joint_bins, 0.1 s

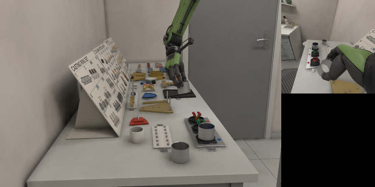R joints -63 75 79 44 69, 191 -453 137, -6 39 -92, 93 36 9, 46, tips 15 14 124, 24 76 125, 6 76 125, -10 42 56. Torso joints 928. Base. Camera 985 229 406, -61 -74 -28, -76 65 -4

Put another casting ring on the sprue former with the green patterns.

129 133 150 97 123 84 128 128 128 128 128 128 128 128 128 128 128 128 128 128 128 128
